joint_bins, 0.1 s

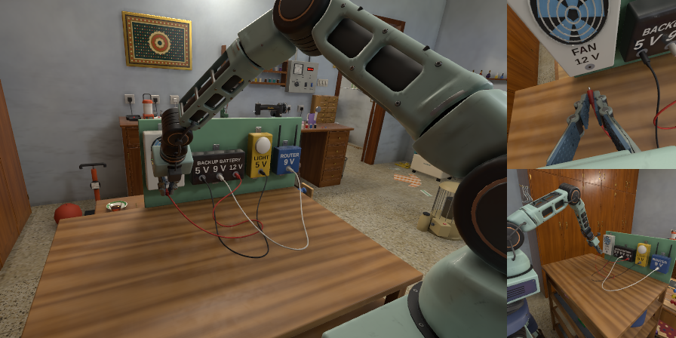R joints -6 55 23 83 99 -27 -96, 739 211 122, 61 1 -79, 1 -100 0, 11. Torso joints 441. Base. Camera -43 327 470, 84 -43 -33, -44 -90 6

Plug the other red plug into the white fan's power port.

129 130 129 125 130 127 124 0 128 128 128 128
